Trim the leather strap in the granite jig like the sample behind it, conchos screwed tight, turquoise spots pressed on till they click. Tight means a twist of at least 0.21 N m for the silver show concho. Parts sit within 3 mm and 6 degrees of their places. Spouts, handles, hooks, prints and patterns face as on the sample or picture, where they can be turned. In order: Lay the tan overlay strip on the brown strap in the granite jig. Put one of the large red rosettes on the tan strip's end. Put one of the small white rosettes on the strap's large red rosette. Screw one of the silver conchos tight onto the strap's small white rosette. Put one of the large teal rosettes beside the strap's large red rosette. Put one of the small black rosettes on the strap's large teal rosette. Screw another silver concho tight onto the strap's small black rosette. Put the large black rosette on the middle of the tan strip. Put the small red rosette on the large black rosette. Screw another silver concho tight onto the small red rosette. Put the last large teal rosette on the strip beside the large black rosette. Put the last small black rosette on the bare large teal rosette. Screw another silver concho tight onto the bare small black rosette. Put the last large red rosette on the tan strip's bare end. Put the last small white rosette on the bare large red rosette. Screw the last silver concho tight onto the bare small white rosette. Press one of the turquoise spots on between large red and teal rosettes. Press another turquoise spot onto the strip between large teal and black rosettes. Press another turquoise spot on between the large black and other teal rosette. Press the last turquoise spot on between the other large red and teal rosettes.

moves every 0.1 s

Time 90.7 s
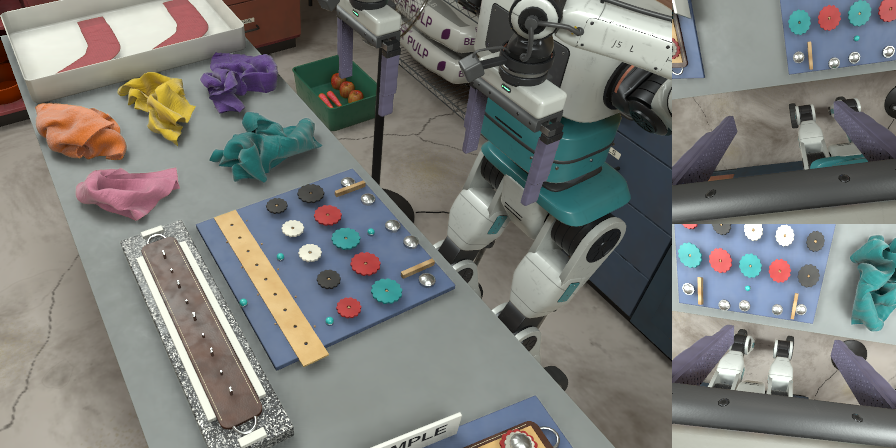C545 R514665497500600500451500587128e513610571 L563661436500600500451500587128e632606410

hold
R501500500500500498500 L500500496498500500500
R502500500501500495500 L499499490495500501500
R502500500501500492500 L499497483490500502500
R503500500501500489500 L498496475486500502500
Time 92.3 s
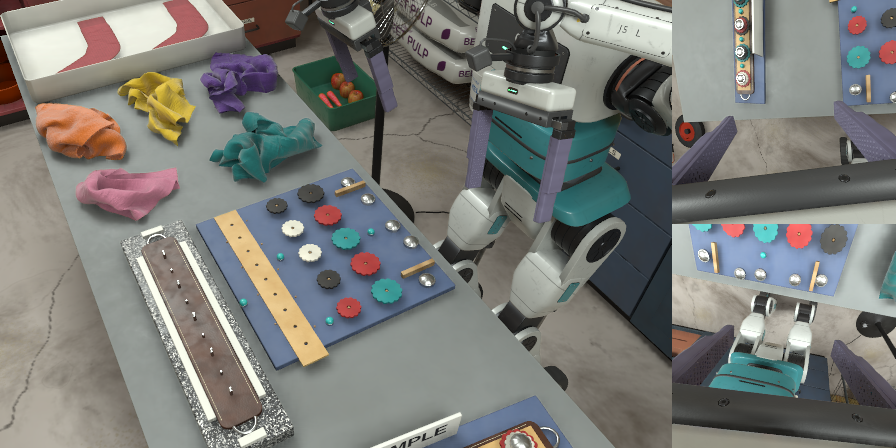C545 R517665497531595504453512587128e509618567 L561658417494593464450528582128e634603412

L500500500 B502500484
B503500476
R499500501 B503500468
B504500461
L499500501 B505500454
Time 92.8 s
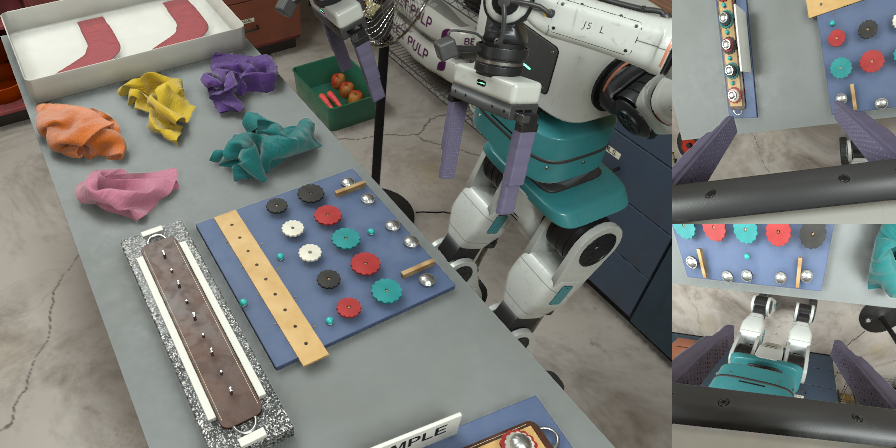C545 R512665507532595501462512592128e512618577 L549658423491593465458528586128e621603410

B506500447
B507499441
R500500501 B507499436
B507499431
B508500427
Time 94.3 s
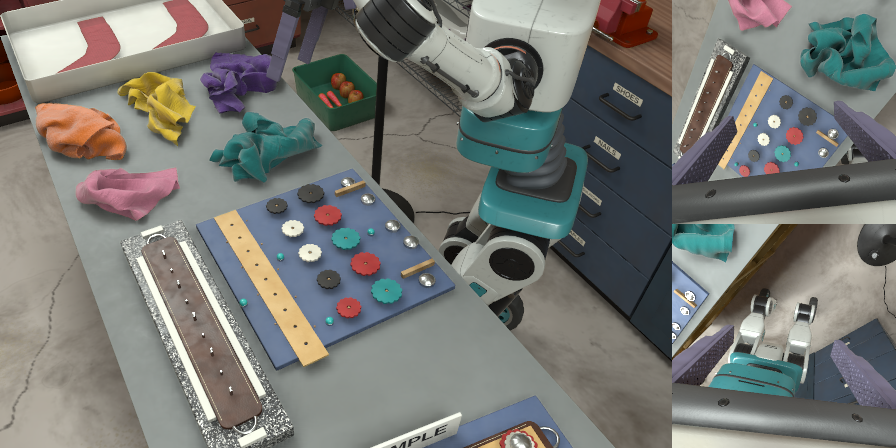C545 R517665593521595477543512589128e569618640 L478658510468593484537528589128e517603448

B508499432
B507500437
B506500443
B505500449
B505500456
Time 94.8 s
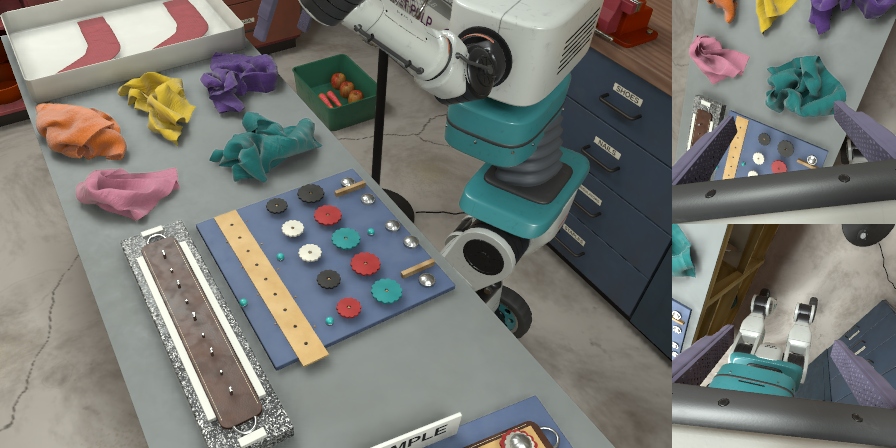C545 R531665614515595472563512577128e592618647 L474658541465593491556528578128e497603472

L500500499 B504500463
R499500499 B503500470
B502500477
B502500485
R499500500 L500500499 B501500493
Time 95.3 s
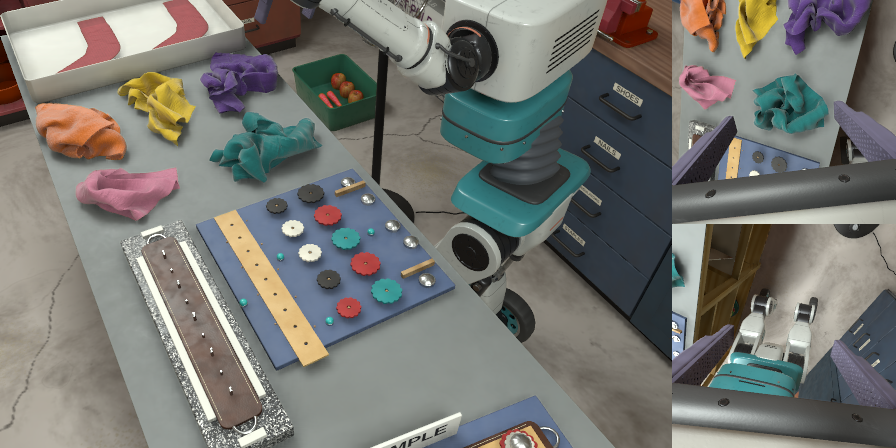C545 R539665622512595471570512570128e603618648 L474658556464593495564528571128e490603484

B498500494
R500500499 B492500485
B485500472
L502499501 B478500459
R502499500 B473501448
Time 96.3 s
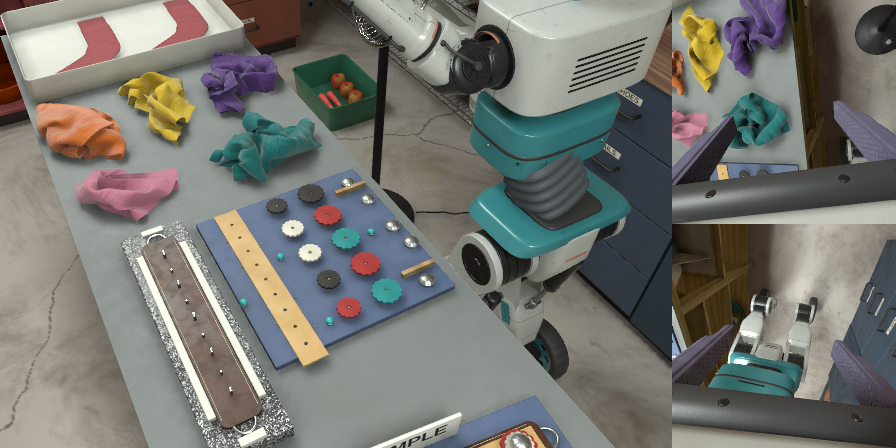C545 R587665617502595468590512542128e657618620 L504658576465593507584528546128e495603504

B462502427
B465502431
B468502438
L499500500 B473502447
B478501457
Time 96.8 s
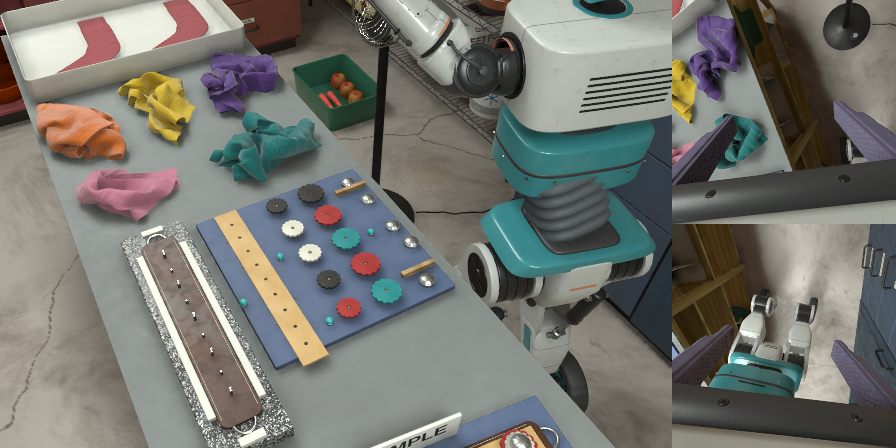C545 R620665603494595469597512519128e688618589 L530658584468593516593528523128e503603516

B484501469
R499500501 L499501500 B490500482
L498501500 B496500495
R498500501 B494500510
B484500527
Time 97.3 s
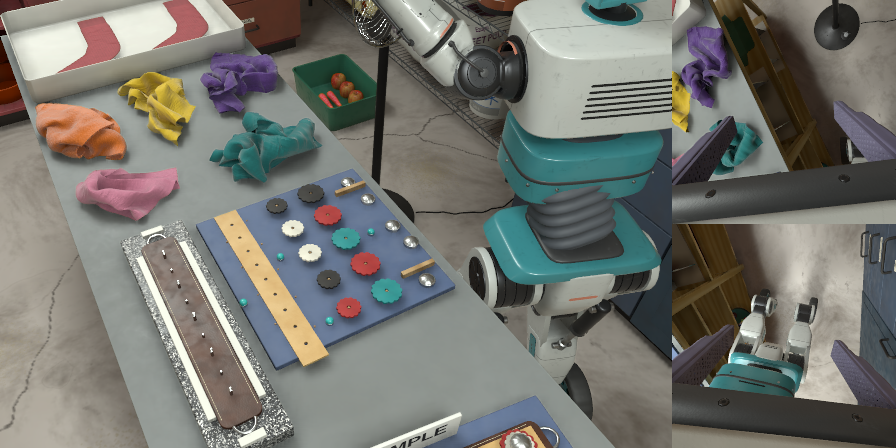C545 R626665598492595469598512514128e693618580 L535658584469593518594528518128e505603516

L499499498 B473499542
R499498496 L499498495 B465498554
B459497563
L500500500500499500500 B456497568
R500500499 L500500499 B455497569
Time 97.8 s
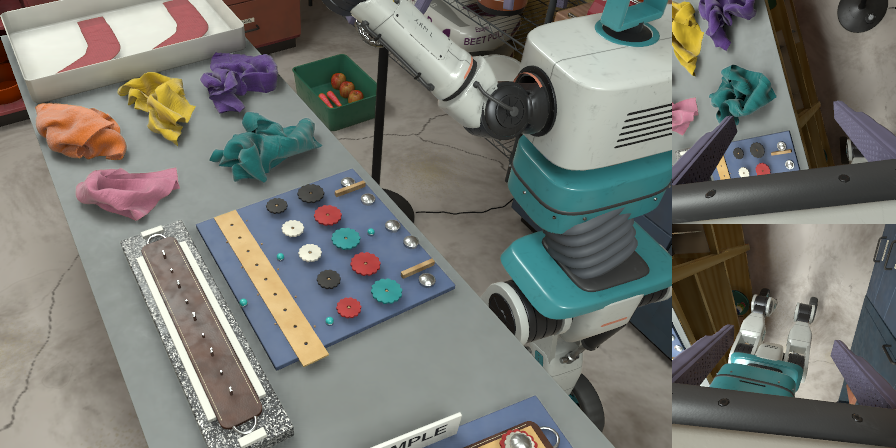C545 R608665578499595468593512534128e678618575 L522658544466593511588528538128e507603473

B457498567
B462498560
B469498550
B477499537
R501501502 L501500503 B486500521
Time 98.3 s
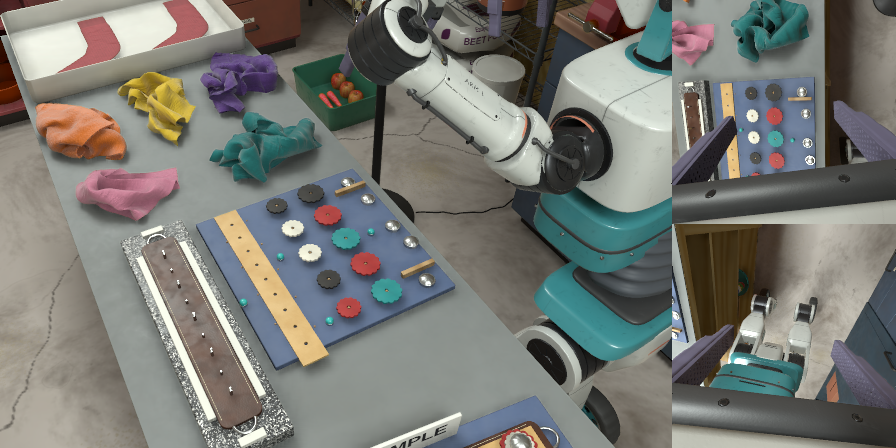C545 R595665553506595469584512553128e664618566 L518658503464593503578528556128e518603430

hold
hold
hold
R500500500 L500500500
L500500499500501500500
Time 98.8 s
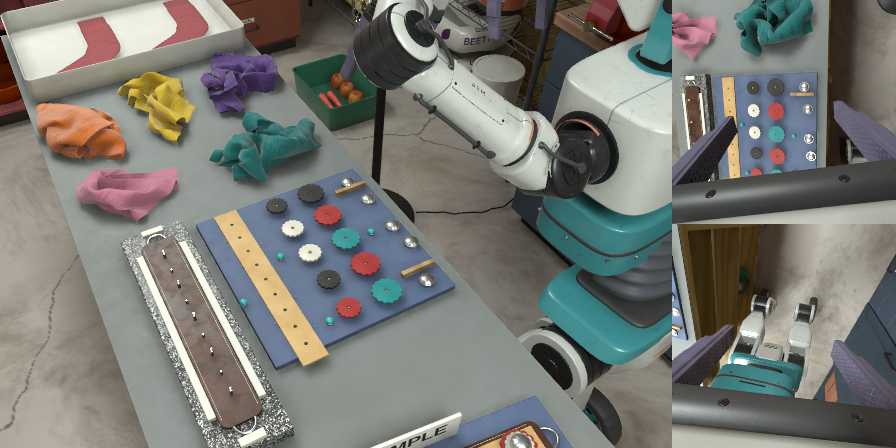C545 R595665553506595469584512554128e663618565 L518658502464593503577528557128e519603429

L500500500
L500500501500500500500
L500500500
hold
hold
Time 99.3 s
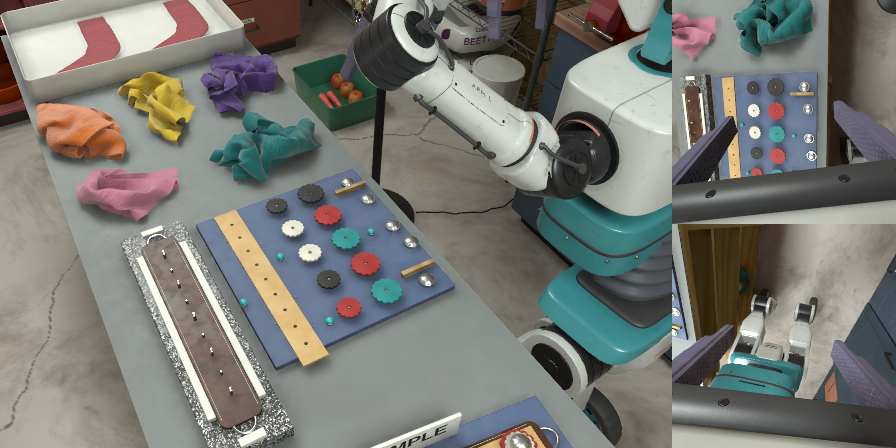C545 R595665552506595469584512554128e663618565 L518658501464593503578528556128e519603428

hold
L500501501
L501502502501499499500
L502504503501499497500
L503506504502498496500e494508502
L503508505503497495500e491512502
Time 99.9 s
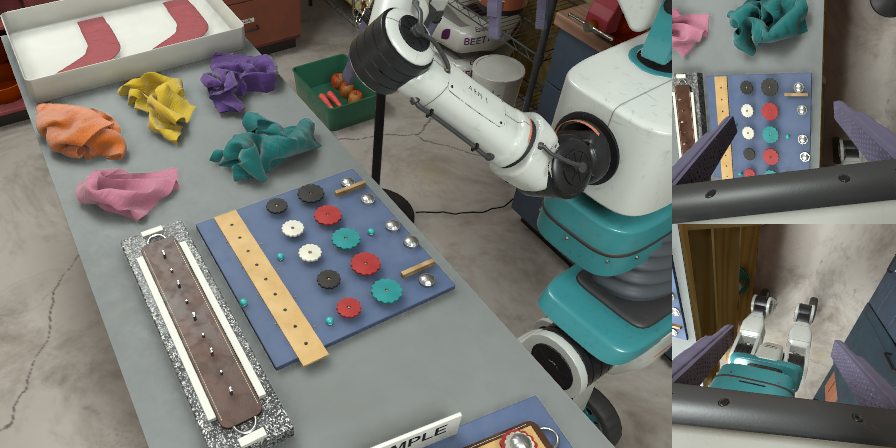C545 R595665552506595469584512554128e663618565 L519660503468595504577523559128e518605429

L504510506503496494500e491512502
L505511507503496492500e490514502
L505512507504495491500e489517502
L504513507504493490500e489518501
L504514508504492490500e488520501
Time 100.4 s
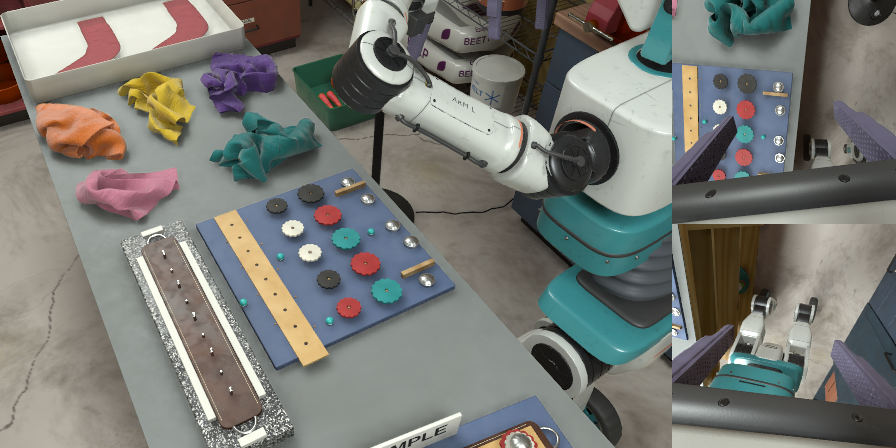C545 R595665552506595469583512554128e663618565 L522667507483598508573507568128e512613430

L505515508505491489500e488523500
L504516507505489487500e488526497
L502516506505488486500e489527496
L501516506504486486500e489528495
L499517504504484486500e491527493
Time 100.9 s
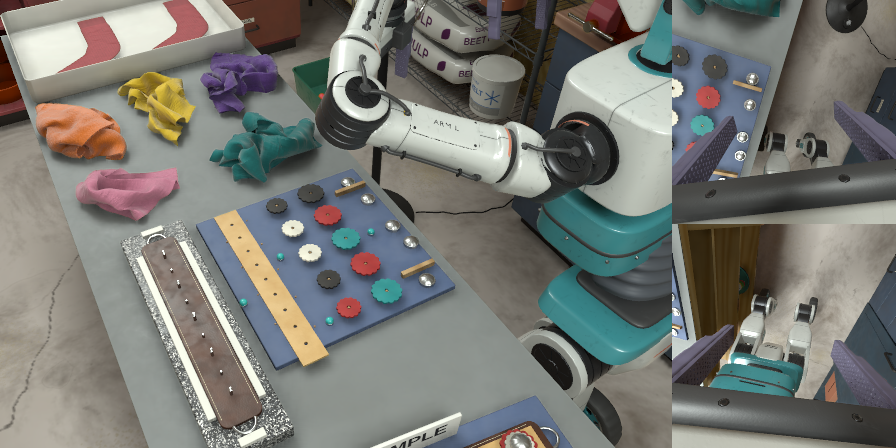C545 R595665552506595469583512554128e663618565 L523676510505599515554484583128e506627429

L496517503503483485500e492529490
L493517501503481485500e493531488
L490518499502479485500e495529484
L488518496501478485500e497528482
L485519493500477485500e499527480
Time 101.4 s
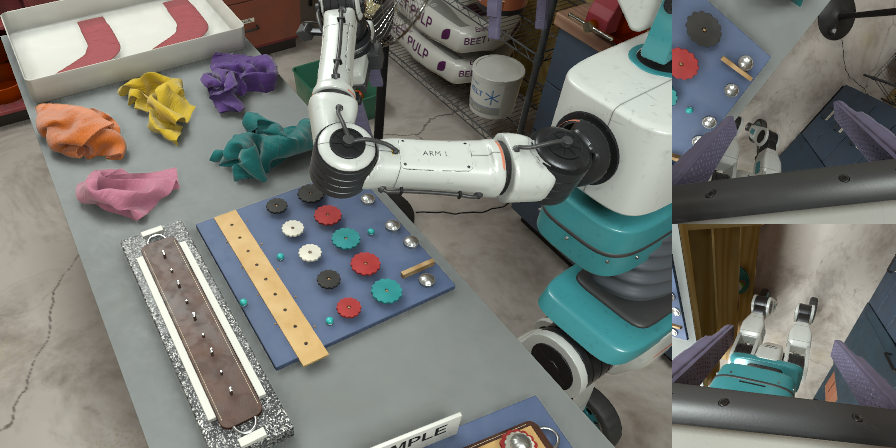C545 R595665552506595469583512554128e664618565 L518685510525593525512471595128e503643422

L481520489498475485500e501524478
L479520485497474486500e503521475
Re499501500 L477521481496473487500e505518474
Re500500501 L476521477495473487500e507515473
L475521473493472488500e509510473
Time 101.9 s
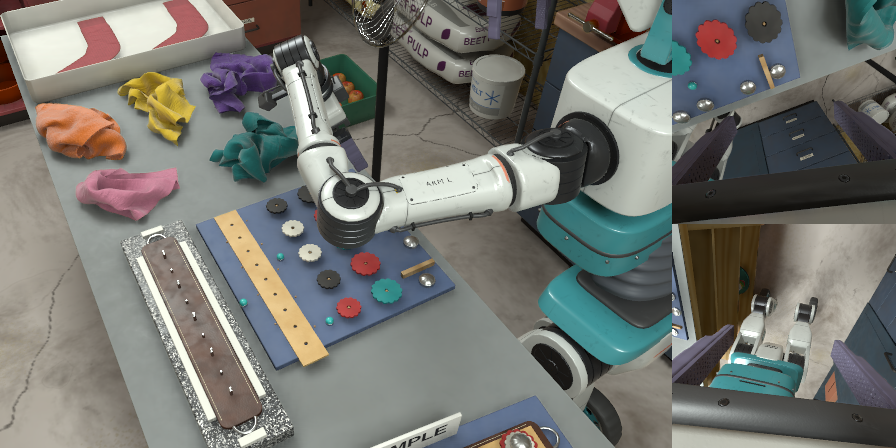C545 R595665552506595469583512554128e663618565 L506697500534588534457482589128e505654408

L474521469492472489500e510505473
L473519467491472490500e511501474
L473516465491472491500e512497475
L474514463490473493500
L474511462490474494500
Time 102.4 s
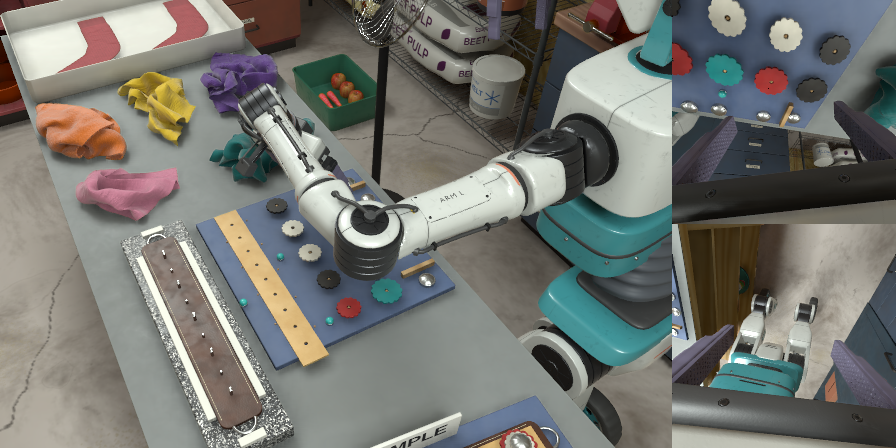C545 R595665552506595469584512554128e663618565 L491706481530588536417506555128e511654394

L475508463490474495500e510487482
Re501497500 L475505463489475497500e510481485
L477501464489477498500e509477489
L475499462487475498500e509475490
L474494463487474500500e508471493
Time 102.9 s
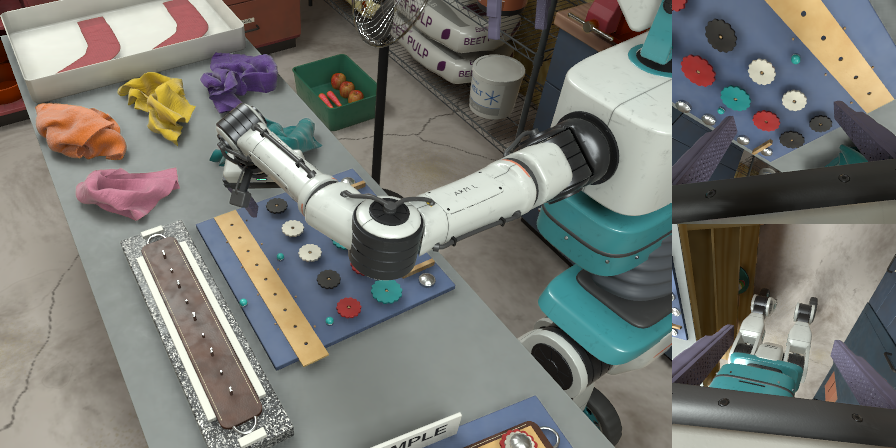C545 R595665552506595469584512554128e663618565 L478707461520593530402517510128e516644386

L480493471489479501500e506473498
L483493477490482501500e504476502
L485492481491484501500e503477504
L486491485492486502500e502478506
L487491488492487502500e501479509
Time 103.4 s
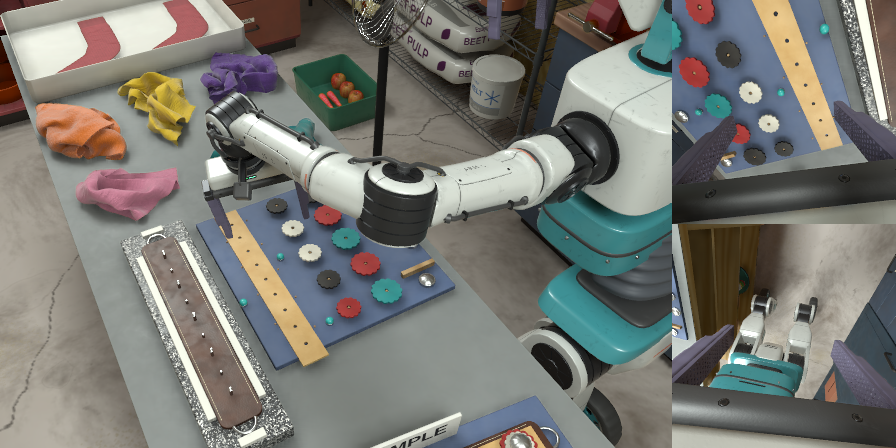C545 R595665552506595469583512554128e663617565 L470702450510598518404514477128e518631387

L489491492492488502500e500481511
L490491496493489502500e500482512
L491492499494491502500e500483512
L493493500495492502500e499485513
L494494502495493502500
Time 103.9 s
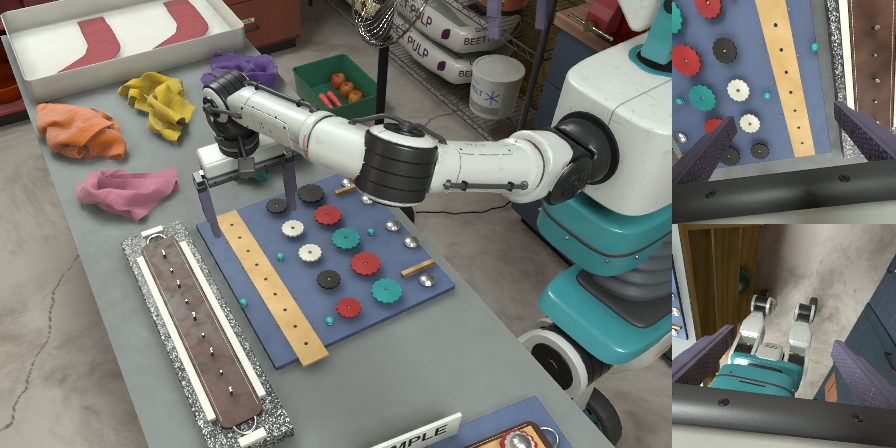C545 R595665552506595469583512554128e663618565 L465698449504600507410507458128e518621394

L495495504496494502500
L496496504497495502500
L497497504497496502500
L497497504497497502500
L498499504498498501500
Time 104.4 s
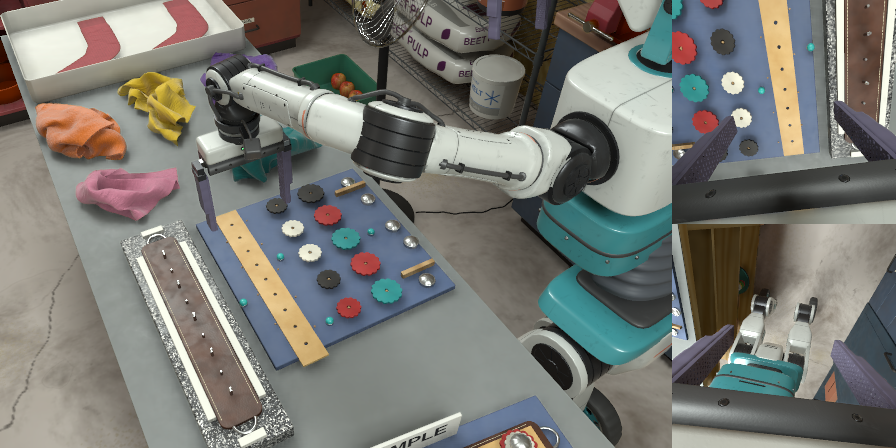C545 R595665552506595469584512554128e663618565 L463696451500600501413501450128e517617399

L499499503499498500500
hold
L499500501
L499500501500500501500
L500500500
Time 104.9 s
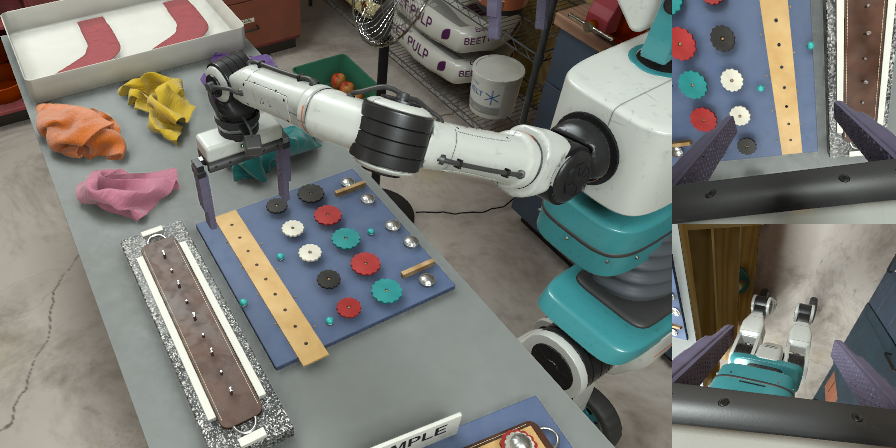C545 R595665552506595469583512554128e663618565 L463696452500600500414500449128e517617401

hold
hold
L500507501500500499460
L499514502500500499460
L498524503500501500460
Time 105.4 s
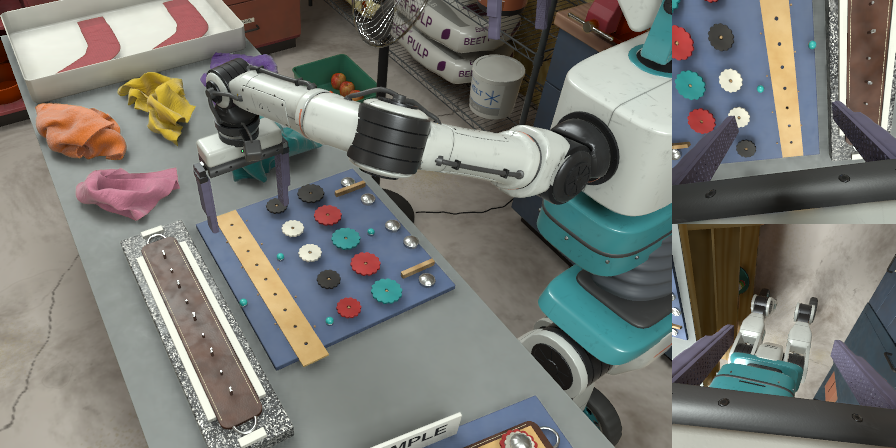C545 R595665552506595469584512554128e663618565 L462700452500600500414500449113e516618402

L497533504500501500460
L496539504500501500460
L496539504500501500468
L497531504
L498521503
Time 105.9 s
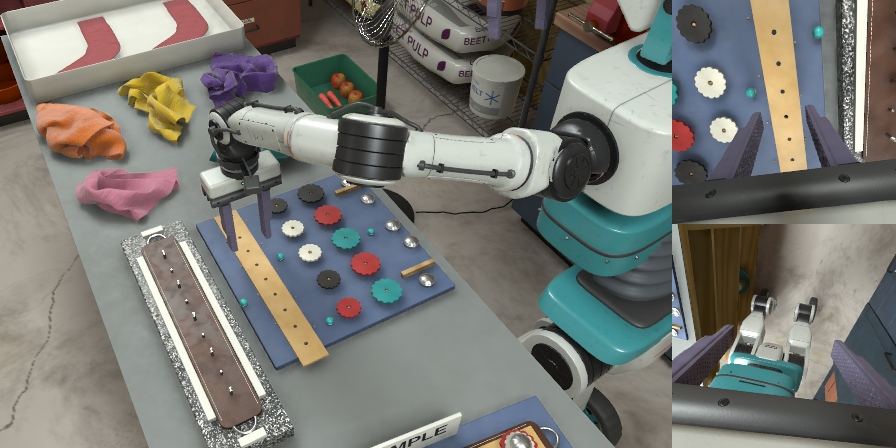C545 R595665552506595469584512554128e663618565 L461719455501600499413501450056e511625405

L499512502
L499508501
hold
hold
hold
hold
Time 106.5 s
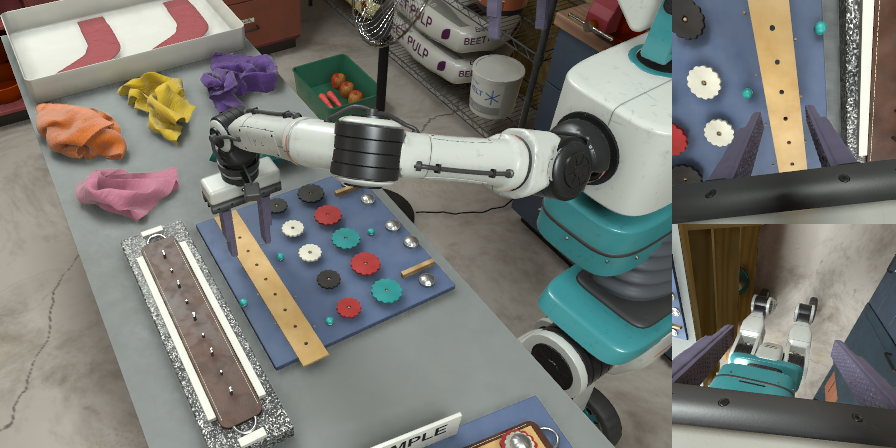C545 R595665552506595469584512554128e663618565 L460722455501600500413500450056e510626406

L500505500500501500500
L500510500
L500514500
L500514500
L500512500501500501500
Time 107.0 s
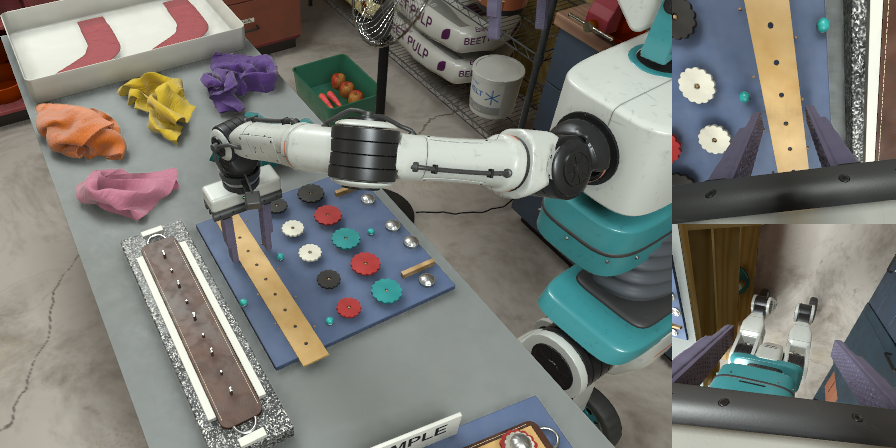C545 R595665552506595469584512554128e663618565 L460727455501600500413500451056e509628407

L500509500
L500506500500500500500
L499505500
hold
hold
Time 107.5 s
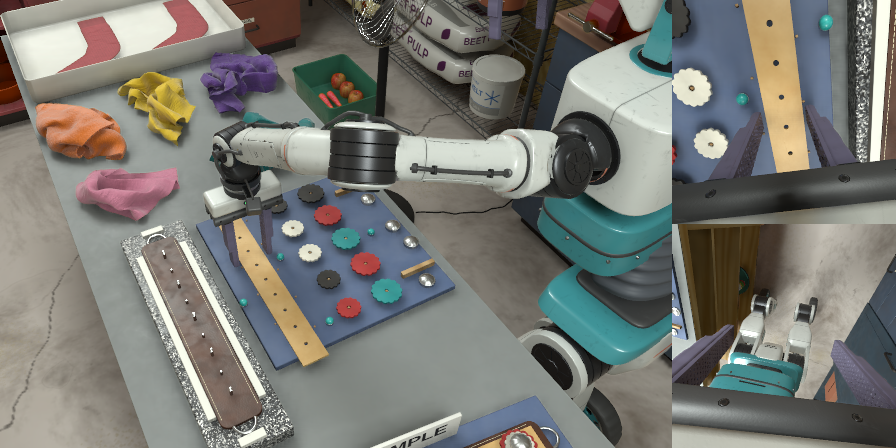C545 R595665552506595469583512554128e663618565 L460729455500600500413500451056e509629408

hold
L499503500500500500487
L499501500e501497501
hold
hold
hold
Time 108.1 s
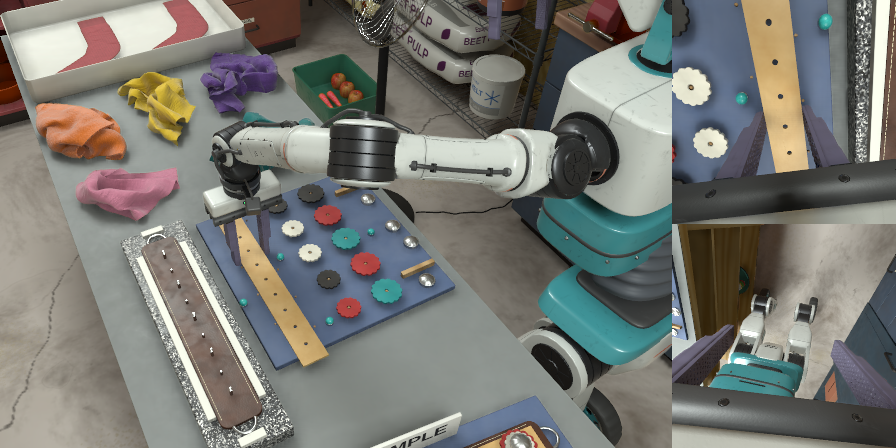C545 R595665552506595469584512554128e663618565 L460729455500600500413500451047e509629408

hold
hold
L500494499
L500486499
L500478501
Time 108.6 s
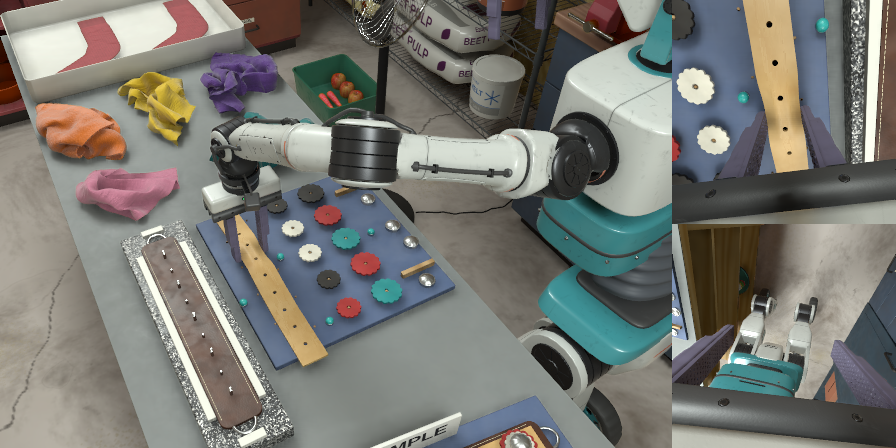C545 R595665552506595469584512554128e663618565 L460725455500600500413500451044e509628407

L500471501
L500462500
L500453500
L500448500
L501447500
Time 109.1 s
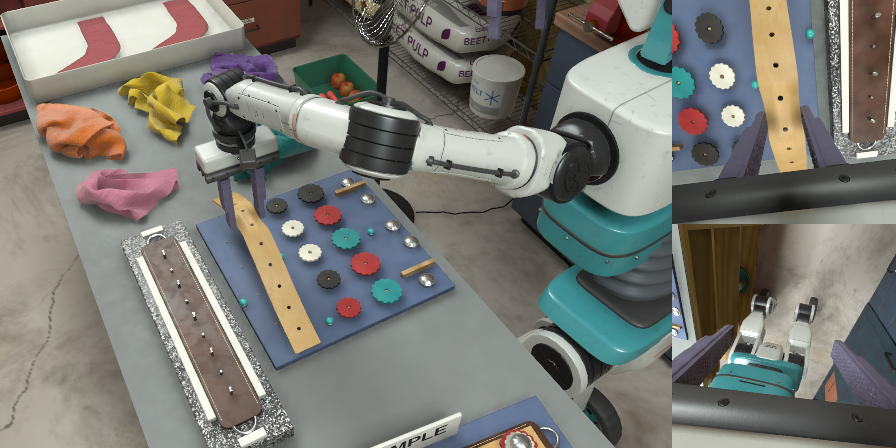C545 R595665552506595469584512554128e663618565 L460701455500600501413500451044e513620404

L500446500
L500446500e510478506
L500446500
L500448498
L503452489
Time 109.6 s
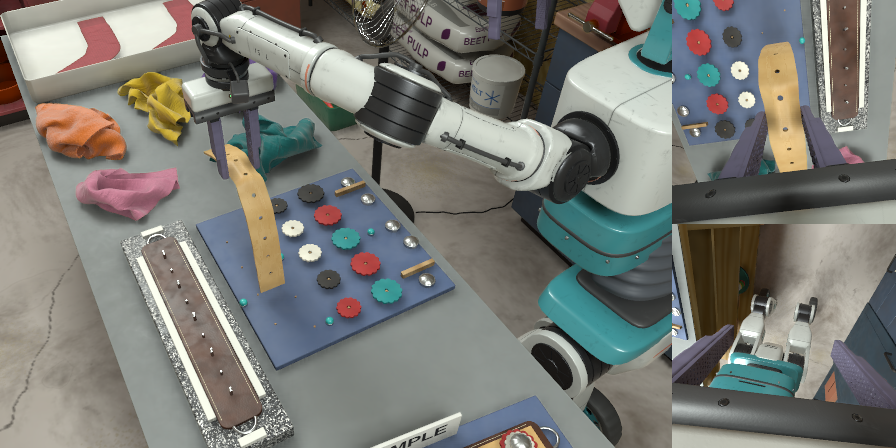C545 R595665552506595469584512554128e663618565 L460672454500600501413500452044e518610407

L506459477
L509473462
L511487452e518499467
L512496448e523499466
L513499447e523503466
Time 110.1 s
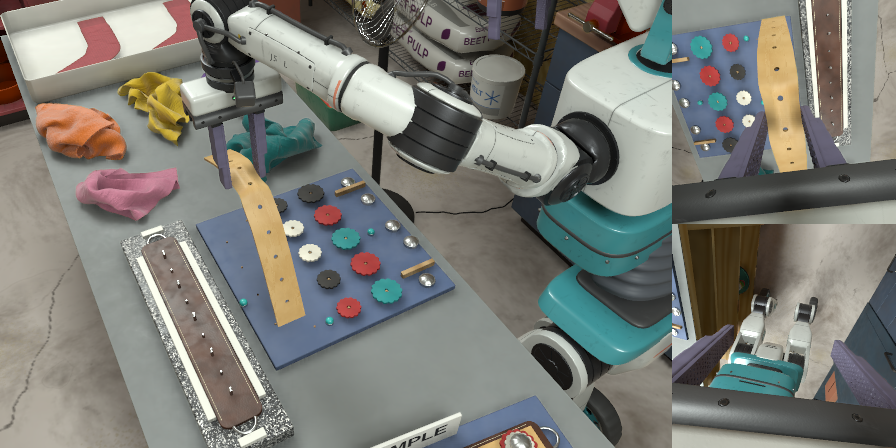C545 R595665552506595469584512554128e663618565 L466662431500600501412500452044e527608393

L513501447e522507466
L513501447e522507470
L512501450
L511501455
L508501465
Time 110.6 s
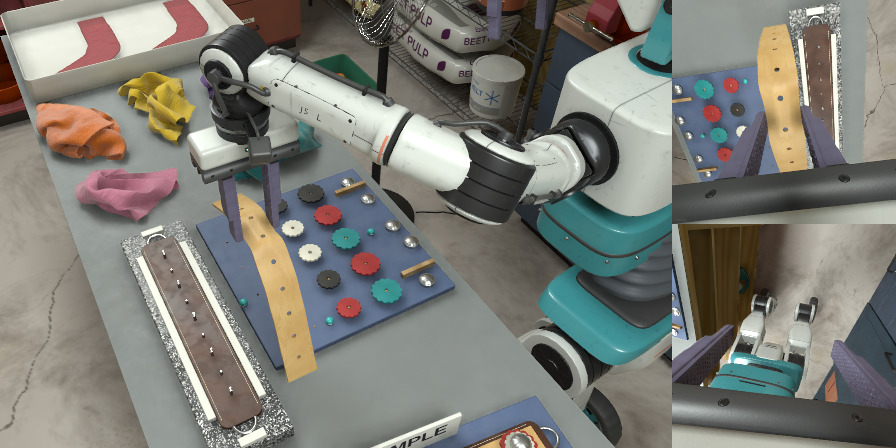C545 R595665552506595469584512554128e663618565 L473662405500600501412501452044e539612377

L505501475
L503500485
L502500491
hold
hold
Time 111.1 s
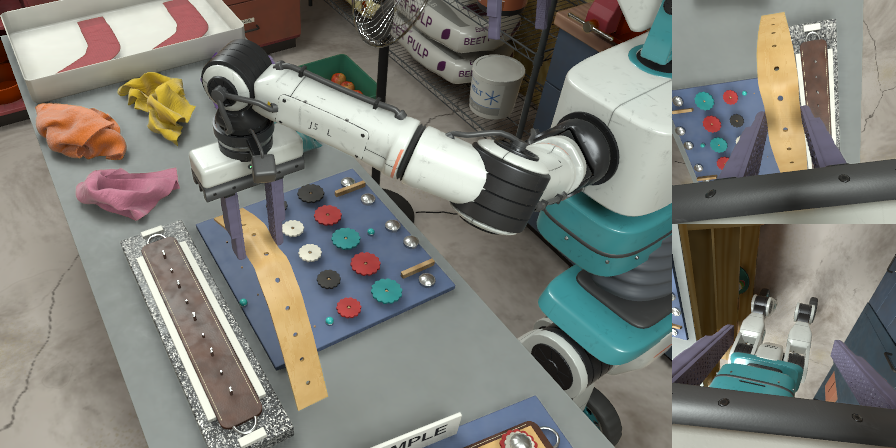C545 R595665552506595469584512554128e663618565 L474662399500600501412500452044e543612374

L500500500
hold
hold
hold
hold
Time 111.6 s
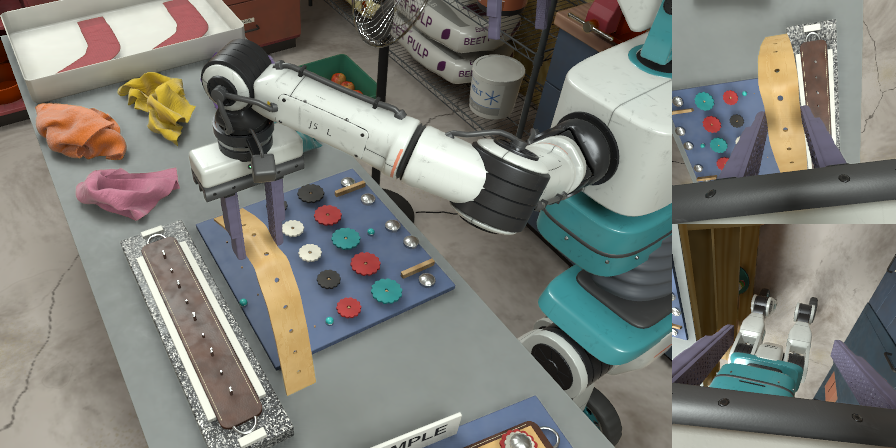C545 R595665552506595469584512554128e663618565 L474662399500600500412500452044e543612374

hold
hold
L496502496
L490503490
L483505484
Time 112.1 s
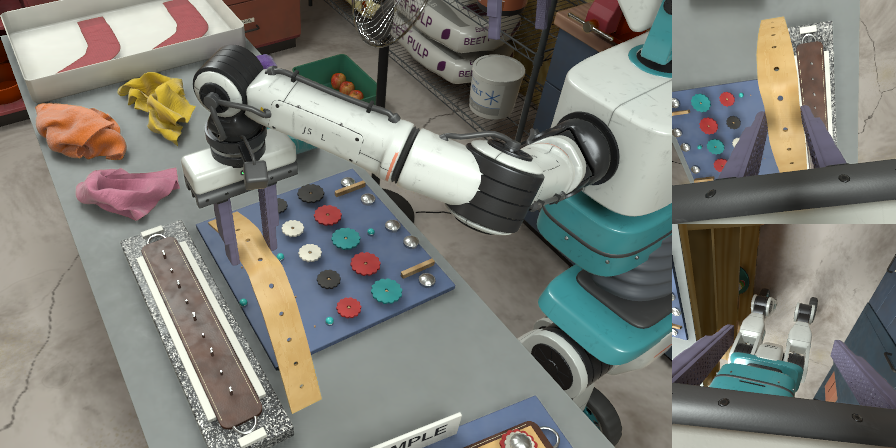C545 R595665552506595469583512554128e663618565 L471663396500600501412501452044e541613375

L479506479
L477507477
L477508479
L476512487
L476516497499500501500
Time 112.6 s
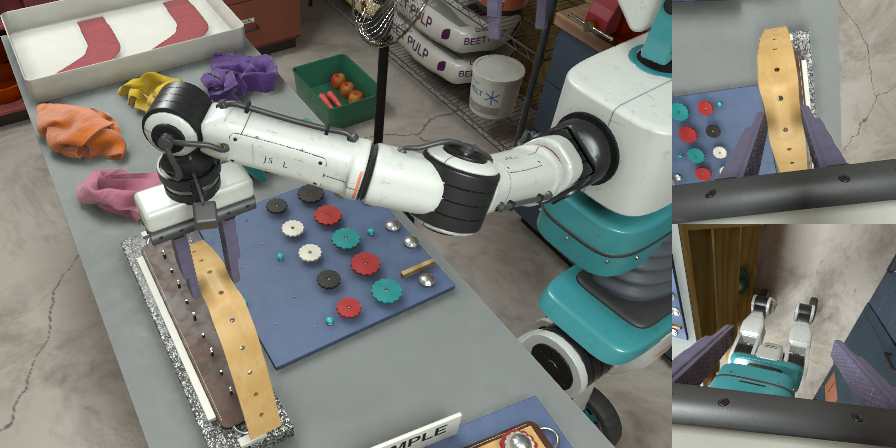C545 R595665552506595469584512554128e663618565 L458668387501600501412501452044e532618379

L478519511
L482520523
L485521527501500501500
L486521527503500502500e491507506
L486521526505500503500
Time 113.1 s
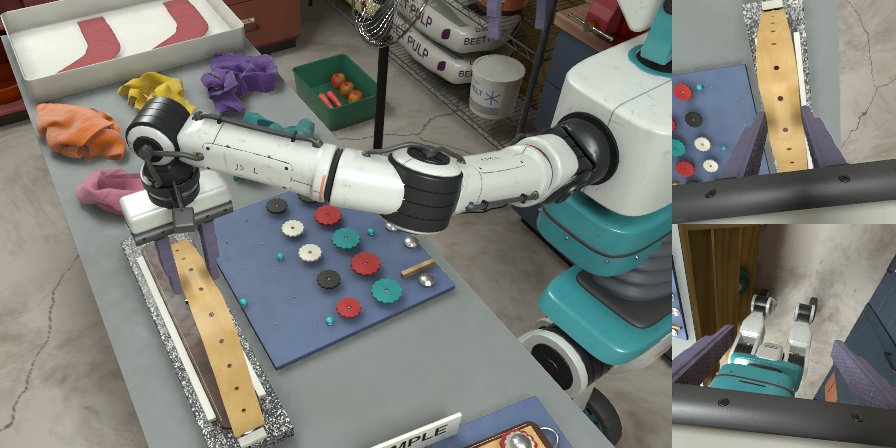C545 R595665552506595469584512554128e663618565 L449680399499600503413500452044e524623384

L486520526507500504500
L486520526508500505500
L486520524508500505500
L488519522508500505500
L489519521508500504500
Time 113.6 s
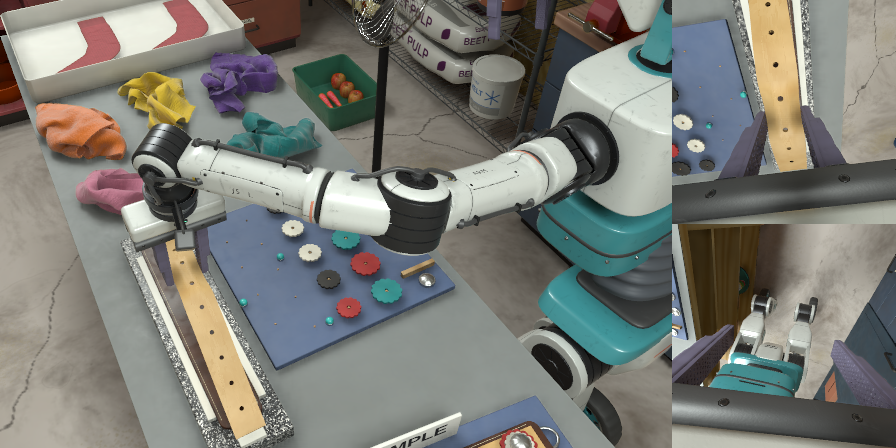C545 R595665552506595469584512554128e663618565 L442691412490598517413500452044e522630383

L489518519507500504500
L489519518507500504500
L491518517505500503500
L493517515503500502500
L493517513502500501500
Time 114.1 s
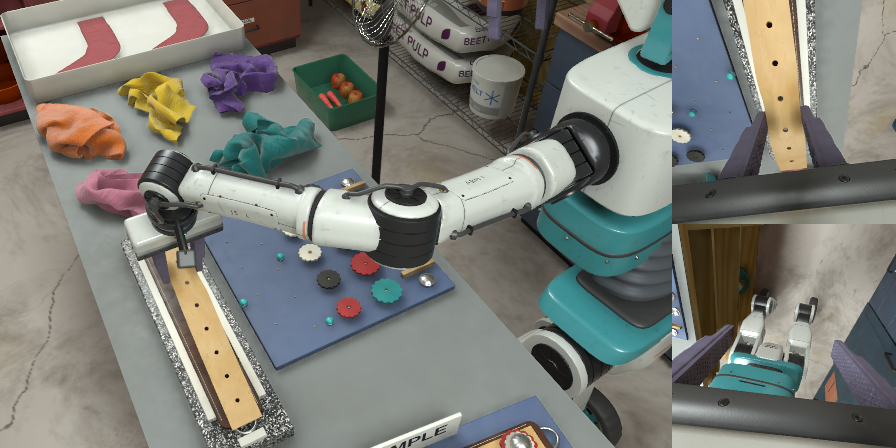C545 R595665552506595469584512554128e663618565 L437701421485595526413500452044e520636383

L493517512502500501500
L494516511
L495514509501500501500
L495513507
L496512506
